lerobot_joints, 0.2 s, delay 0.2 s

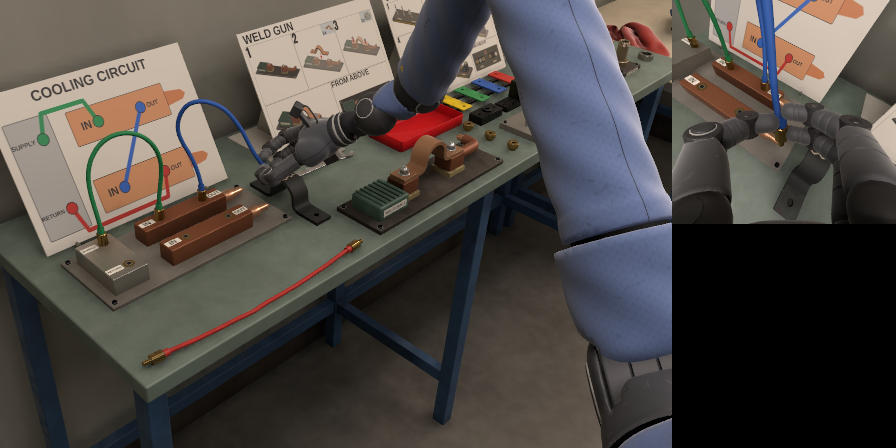R joints -25 142 -61 104 46 -7 -141, 611 -917 118, 79 -18 -59, -14 -98 11, 4, tips 0 -17 159, 15 6 160, -15 14 160. Torso joints 582. Base. Camera 362 337 856, 7 -83 -56, -99 -11 5
{"j1.pos": -24.8, "j2.pos": 141.6, "j3.pos": -61.0, "j4.pos": 103.9, "j5.pos": 46.0, "j6.pos": -7.2, "j7.pos": -140.6, "grip.pos": 3, "thumb_x.pos": 0.0, "thumb_y.pos": -17.0, "thumb_z.pos": 158.9, "index_x.pos": 15.2, "index_y.pos": 5.7, "index_z.pos": 160.1, "middle_x.pos": -15.2, "middle_y.pos": 13.6, "middle_z.pos": 159.8, "t1.pos": 582.3, "forward.pos": 0.0, "left.pos": 0.0, "turn_left.pos": 0.0}

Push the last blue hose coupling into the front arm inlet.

{"j1.pos": -22.1, "j2.pos": 140.0, "j3.pos": -45.3, "j4.pos": 119.8, "j5.pos": 33.2, "j6.pos": -43.1, "j7.pos": -135.0, "grip.pos": 0, "thumb_x.pos": 0.0, "thumb_y.pos": 0.2, "thumb_z.pos": 147.9, "index_x.pos": 15.2, "index_y.pos": -8.4, "index_z.pos": 152.0, "middle_x.pos": -15.2, "middle_y.pos": 0.1, "middle_z.pos": 152.7, "t1.pos": 582.9, "forward.pos": 0.0, "left.pos": 0.0, "turn_left.pos": 0.0}
